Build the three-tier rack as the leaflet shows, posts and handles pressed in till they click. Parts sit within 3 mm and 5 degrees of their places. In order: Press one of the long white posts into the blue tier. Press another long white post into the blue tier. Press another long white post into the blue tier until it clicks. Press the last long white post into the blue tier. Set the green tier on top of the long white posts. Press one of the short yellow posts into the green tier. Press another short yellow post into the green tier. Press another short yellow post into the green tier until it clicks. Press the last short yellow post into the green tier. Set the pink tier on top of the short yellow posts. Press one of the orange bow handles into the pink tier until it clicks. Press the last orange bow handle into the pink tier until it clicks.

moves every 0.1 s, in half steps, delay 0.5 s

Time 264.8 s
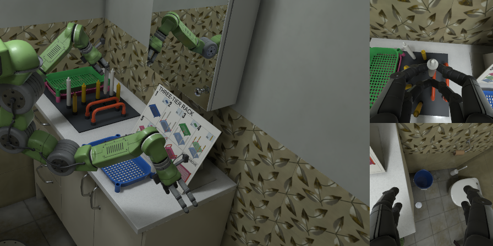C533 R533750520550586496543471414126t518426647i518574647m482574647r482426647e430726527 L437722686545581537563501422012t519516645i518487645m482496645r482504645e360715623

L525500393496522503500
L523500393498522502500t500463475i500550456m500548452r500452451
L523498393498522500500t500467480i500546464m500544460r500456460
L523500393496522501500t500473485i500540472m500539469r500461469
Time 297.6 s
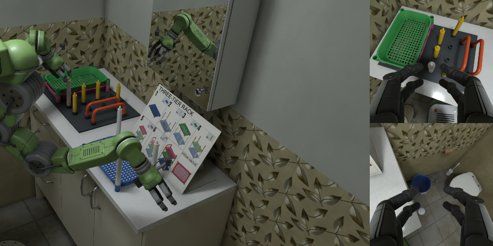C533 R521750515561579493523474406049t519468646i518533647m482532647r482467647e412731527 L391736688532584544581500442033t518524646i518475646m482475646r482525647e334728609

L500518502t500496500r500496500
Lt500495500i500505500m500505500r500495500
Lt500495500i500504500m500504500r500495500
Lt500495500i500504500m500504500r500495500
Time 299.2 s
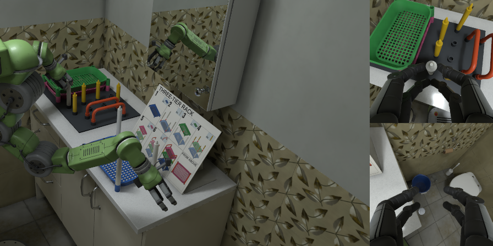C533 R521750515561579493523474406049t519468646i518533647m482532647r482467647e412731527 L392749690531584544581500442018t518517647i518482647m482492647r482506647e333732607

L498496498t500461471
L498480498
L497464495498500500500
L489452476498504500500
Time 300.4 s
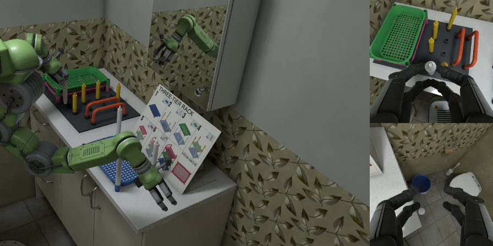C533 R521750515561579493523474406049t519468646i518533647m482532647r482467647e412731527 L391736675535585540575501434012t519512645i518484646m482495645r482503645e330729602

L554498407498530498500
L554500405498530498500
L554500405500530498500
L554500405500530498500
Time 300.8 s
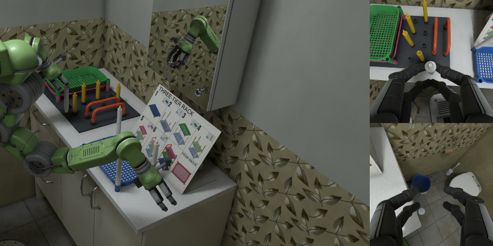C533 R521750515561579493523474406049t519468646i518533647m482532647r482467647e412731527 L400735654540586531561501421012t519512645i518484646m482495645r482503645e328728596

L554500407499528496500
L551504412499526494500
L547510421501526496500
L530520447501518496500
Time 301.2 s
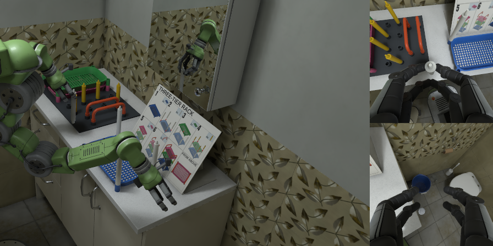C533 R521750515561579493523474406049t519468646i518533647m482532647r482467647e412731527 L412735634546586522543500410012t519512645i518484646m482495645r482503645e328728594

L513528473
L502520491498502498500
L498506498
hold
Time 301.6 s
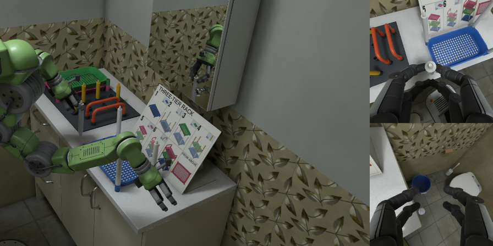C533 R521750515561579493523474406049t519468646i518533647m482532647r482467647e412731527 L424736615551585514525501403012t519512645i518484646m482495645r482503645e332729593

hold
L498504500502502500500i500555450
L500510500504502499500
L500516500504500499500
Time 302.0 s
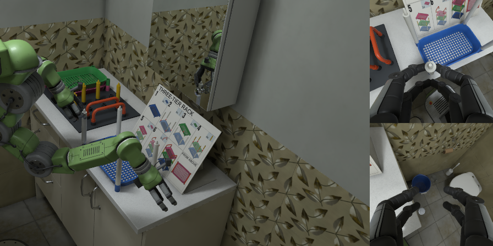C533 R521750515561579493523474406049t519468646i518533647m482532647r482467647e412731527 L426740612552584511521500402012t519512645i518484646m482495645r482503645e331731593

L498518500
L498520500502500500500
L498520500
L498524498
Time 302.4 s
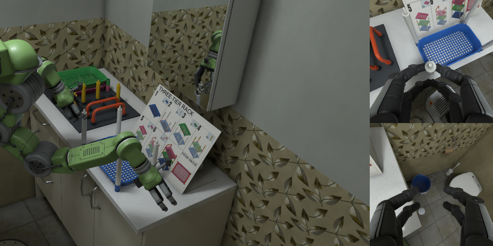C533 R521750515561579493523474406049t519468646i518533647m482532647r482467647e412731527 L426741612553584512520501402012t519512645i518484646m482495645r482503645e330732593

L498528498
L496528499
L494536499
L496536501t499461471i500555452
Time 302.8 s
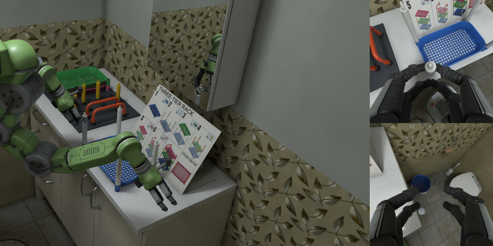C533 R521750515561579493523474406049t519468646i518533647m482532647r482467647e412731527 L427746612553584513521502402012t519512645i518484646m482495645r482503645e329733592

hold
hold
hold
L496522501
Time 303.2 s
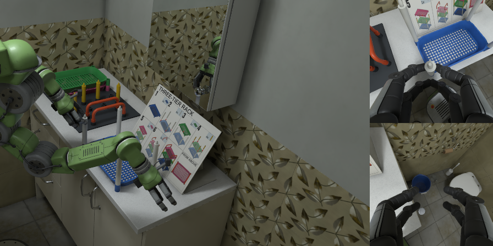C533 R521750514561579493523474406049t519468646i518533647m482532647r482467647e412731527 L427747612555582514521503402012t519512644i518484645m482495645r482503645e327735592

L496514501t500469480i500546468m500543464r500458463
L496506503t500488495i500519493m500518491r500482491
L496500503t500501500i500500501m500500501r500500501
Li500499500m500499500r500501500
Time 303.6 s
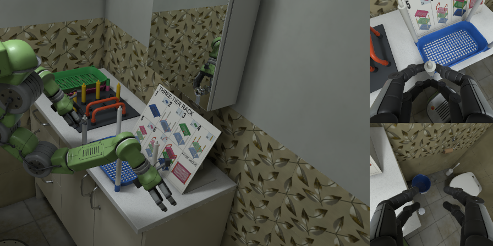C533 R521750514561579493523474406049t519468646i518533647m482532647r482467647e412731527 L427748612556582514521503402012t519511644i518484645m482495645r482503645e326735592

L498500500t500501499i500499500m500499499r500501499
Li500499500m500499499r500501499
Lt500505500i500495500m500494500r500506500
Lt500509501i500493500m500488500r500513500
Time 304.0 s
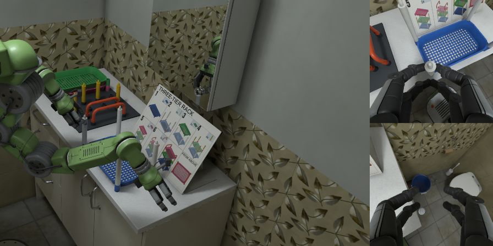C533 R521750514561579493523474406049t519468646i518533647m482532647r482467647e412731527 L426747612554583514520503402015t519514645i518483646m482493646r482504646e328734592

L496498499t500509502m500489501r500514501
L487484497t500504502i500498501m500492501
L477468499500498500500t500499501i500502500
L463462520494486501500i500503500m500498500r500503500
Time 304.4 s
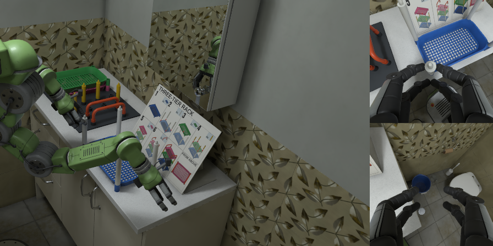C533 R521750515561579493523474406049t519468646i518533647m482532647r482467647e412731527 L427747612553584513521503402020t519516644i518480646m482490646r482507646e328734592

L450464547490472500500
L443478573486462501500
L444492587484454499500
L446498595484450499500
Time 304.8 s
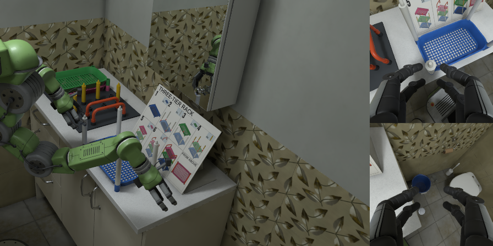C533 R521750515561579493523474406049t519468646i518533647m482532647r482467647e412731527 L424744612553584514521503402032t519524647i518475647m482479647r482520647e327733592

L446500595485448499500
L444500595485448499500
L444500595485448497500
L444500595489448494500
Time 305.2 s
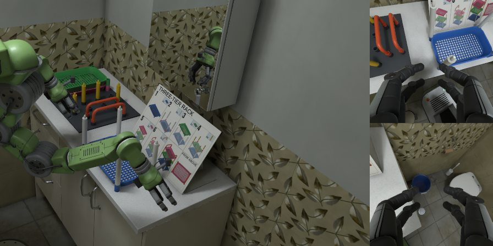C533 R521750514561579493523474406049t519468646i518533647m482532647r482467647e412731527 L414739626549585518545493411029t519522646i518478646m482478647r482522647e325731592

L444500595489448494500
L444502595489448494500
L446502597491448494500
L446506595492448491500
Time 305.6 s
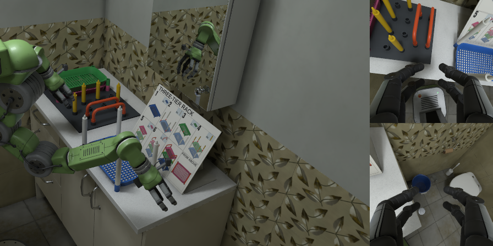C533 R521750515561579493523474406049t519468646i518533647m482532647r482467647e412731527 L402739646542587525574482435029t519522646i518478646m482478647r482522647e326731594

L446508595492448491500
L446508595494448489500
L444510595494448489500
L444514593496450489500
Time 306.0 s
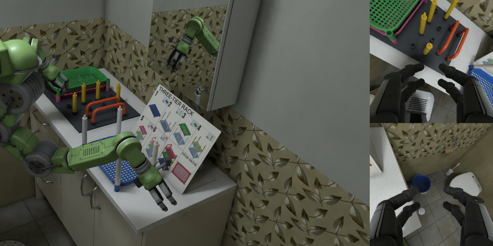C533 R521750515561579493523474406049t519468646i518533647m482532647r482467647e412731527 L391740667536588532591474469029t519522646i518478646m482478647r482522647e328731599

L446514593498450488500
L446518593497450486500
L447524590497450484500
L454536583499454486500
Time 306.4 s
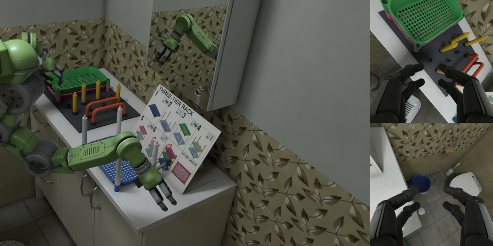C533 R521750515561579493523474406049t519468646i518533647m482532647r482467647e412731527 L379742687529588538594466506029t519522646i518478646m482478647r482522647e331732608

L460546572500462488500
L476544550500476492500
L489536527502488498500
L498520511502496500500
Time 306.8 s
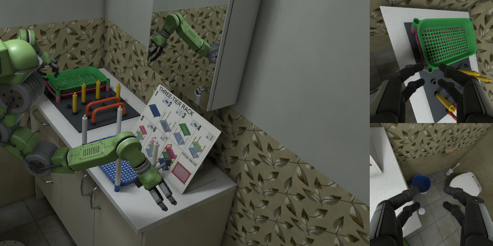C533 R521750515561579493523474406049t519468646i518533647m482532647r482467647e412731527 L368746707523586545581458540029t519522646i518478646m482478647r482522647e331733617

hold
L500498498
hold
hold
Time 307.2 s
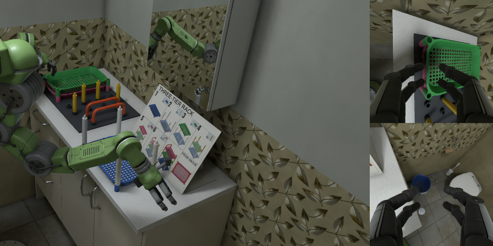C533 R521750515561579493523474406049t519468646i518533647m482532647r482467647e412731527 L362755719519586548569454555029t519522646i518478646m482478647r482522647e330734622

hold
L500500498
hold
hold
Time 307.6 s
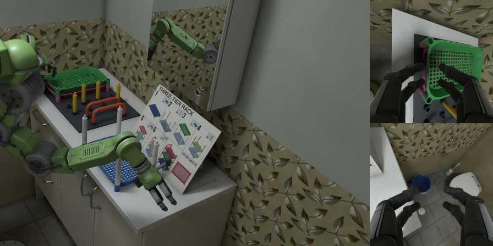C533 R521750515561579493523474406049t519468646i518533647m482532647r482467647e412731527 L362756719519585549569453555029t519522646i518478646m482478647r482522647e330735621

hold
L505514503
L511532506t499498500i500502500m500501500r500498500
L512542508t499493498i500510497m500510497r500489497
L511544506t500498500i500501500m500502500r500498500
L507540505t500496501i500503501m500504501r500496501
L505530503i500501501m500502501r500498501
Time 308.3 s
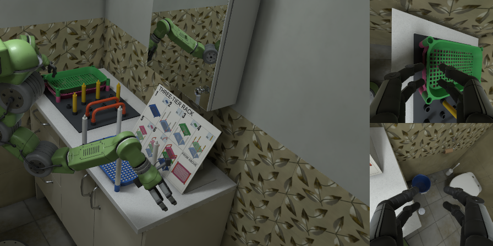C533 R521750515561579493523474406049t519468646i518533647m482532647r482467647e412731527 L363757719519585549569453555029t519522646i518478646m482478647r482522647e330735621

L500516502t500496500i500503500m500504500r500496500
Lt500494500i500504500m500505500r500495500
Li500504500m500505500r500495500
Lt500495500i500504500m500505500r500495500
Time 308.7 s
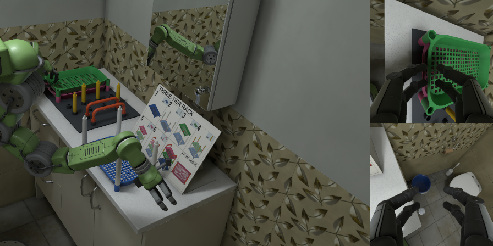C533 R521750515561579493523474406049t519468646i518533647m482532647r482467647e412731527 L366766721519586548569454555020t518518646i518482646m482483646r482517646e331737621

Lt500495500i500504500m500505500r500495500
Lt500495500i500504500m500501500r500495500
Lt500499500i500504500m500499500r500495500
Lt500500499i500504500
